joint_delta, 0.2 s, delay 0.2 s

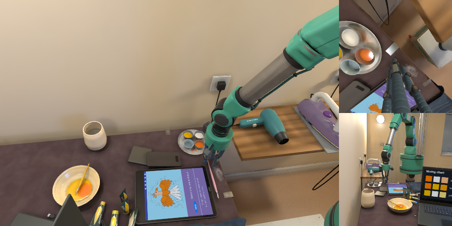R joints -50 17 58 81 0 25 51, 423 463 20, 0 0 -100, -3 -100 0, 29. Torso joints 178. Camera -96 777 880, 68 -15 -72, -16 -99 5

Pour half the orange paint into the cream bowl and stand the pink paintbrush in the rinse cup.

R497492510514501483502500
